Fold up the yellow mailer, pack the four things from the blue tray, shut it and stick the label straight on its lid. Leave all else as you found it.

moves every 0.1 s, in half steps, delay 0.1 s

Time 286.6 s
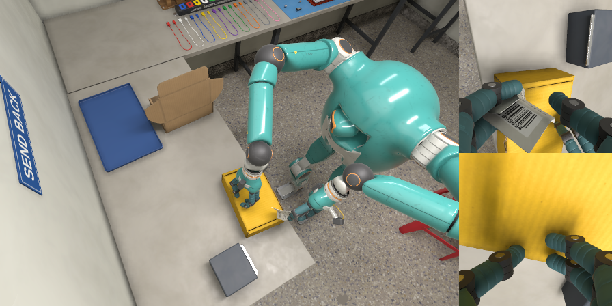C561 R521718320488597477572493431020t500481645i512518647m488518647e537643404 L563703300454586479421450465026t500522646i512479646m488479646e647627272

R499494501500500500500
R499476501 Lm500500501
R497460506t500499500
R492464535t500502499
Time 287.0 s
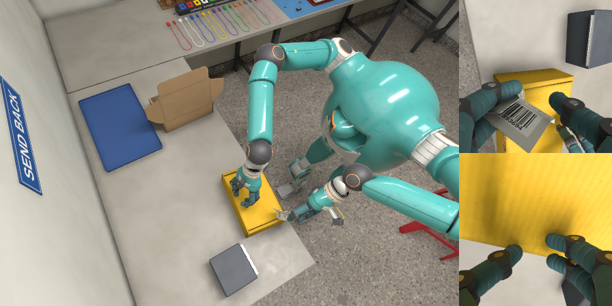C561 R521713320488597477572493431023t500478647i512518647m488518647e537641406 L563703300454586479421450465026t500522646i512479646m488479647e647627272

R485476569e482470566
R480482584500502497500t500502499e481472579
R482484586e483478579
R483488584e486482582
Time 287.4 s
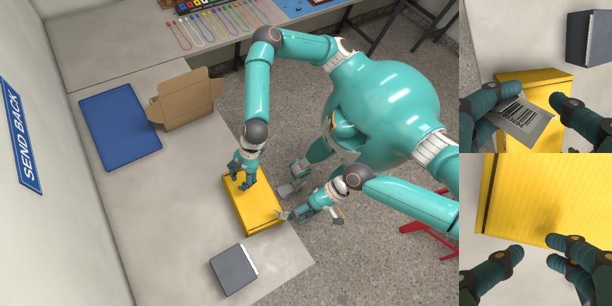C561 R518709337489597477571492430020t500480646i512518647m488518647e533635422 L563703300454586479421450465026t500522646i512479646m488479647e647626272

R482484583
R480486584501502499500
R482484577
R490492548 Lm500499499
